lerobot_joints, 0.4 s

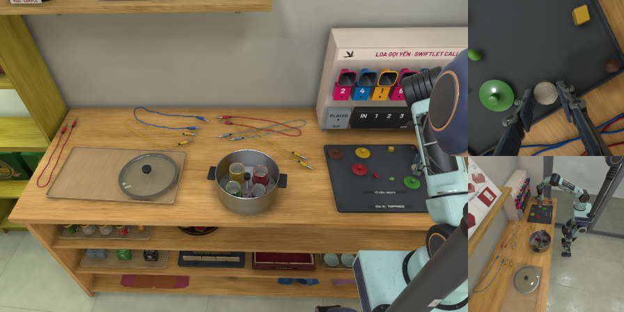R joints -8 61 -43 90 50 50 -126, 545 -196 28, 0 -1 -100, 95 -32 1, 39. Torso joints 402. Base. Camera -319 443 1006, 68 4 -73, 3 -100 -3
{"j1.pos": -7.9, "j2.pos": 60.5, "j3.pos": -43.0, "j4.pos": 89.7, "j5.pos": 50.0, "j6.pos": 50.2, "j7.pos": -125.5, "grip.pos": 28, "t1.pos": 402.0, "forward.pos": 0.0, "left.pos": 0.0, "turn_left.pos": 0.0}

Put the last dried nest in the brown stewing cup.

{"j1.pos": -10.3, "j2.pos": 56.9, "j3.pos": -44.4, "j4.pos": 92.1, "j5.pos": 48.0, "j6.pos": 51.3, "j7.pos": -123.9, "grip.pos": 28, "t1.pos": 402.1, "forward.pos": 0.0, "left.pos": 0.0, "turn_left.pos": 0.0}
